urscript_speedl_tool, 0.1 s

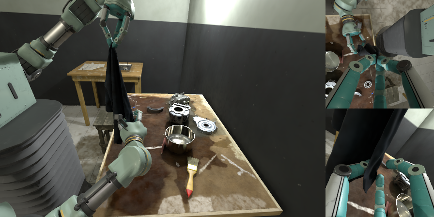R -104 357 515, -18 6 98, 98 -2 18, 27, tips 0 -20 147, 19 11 146, -19 11 146. L -164 69 530, -24 88 -40, -82 -41 -40, 0, tips 0 2 145, 6 -7 150, -7 -3 149. Camera 556, 3 51 86, 100 -5 0

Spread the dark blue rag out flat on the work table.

speedl(in_tool([-0.042, -0.016, -0.032, -0.06, 0.02, -0.07]), a=5) # right
rq_move(220) # right
set_thumb([0.000, -0.045, 0.030]) # right
set_index([0.047, 0.029, 0.030]) # right
set_middle([-0.048, 0.027, 0.030]) # right
speedl(in_tool([0.000, 0.000, 0.000, 0.00, 0.00, 0.00]), a=5) # left
rq_move(167) # left
set_thumb([0.000, 0.000, 0.000]) # left
set_index([0.000, 0.000, 0.000]) # left
set_middle([0.000, 0.000, 0.000]) # left
